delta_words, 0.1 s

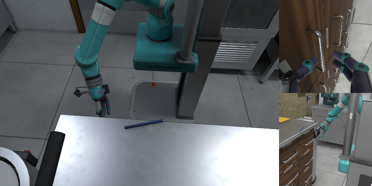R -145 673 404, 19 85 -49, 8 49 87, 25, tips 0 -20 122, 10 19 123, -10 19 123. Camera 1509, -1 80 60, 100 2 0

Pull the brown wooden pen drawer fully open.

R right 2 down 14 near 12 close 1t500500500i500500499m500500499
